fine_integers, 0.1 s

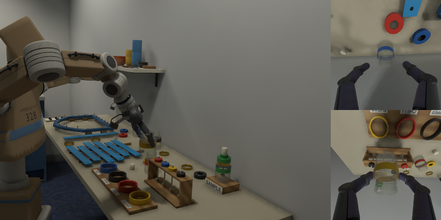R 540 -218 222, 48 20 -85, -39 92 0, 54, tips 0 -35 146, 0 36 146. L 503 625 126, 48 20 -85, -39 92 0, 78, tips 0 48 146, 0 -47 147. Base. Camera 458 -1267 527, 13 97 -18, 99 -13 4
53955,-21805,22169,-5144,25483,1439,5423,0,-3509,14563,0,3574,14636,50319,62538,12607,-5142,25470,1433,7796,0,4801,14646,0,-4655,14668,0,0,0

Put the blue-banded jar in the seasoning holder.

53946,-21794,22219,-5145,25478,1443,3965,0,-121,13387,0,-1285,12540,50830,62617,11817,-5147,25468,1447,7783,0,4874,14634,0,-4687,14669,-1,1,1
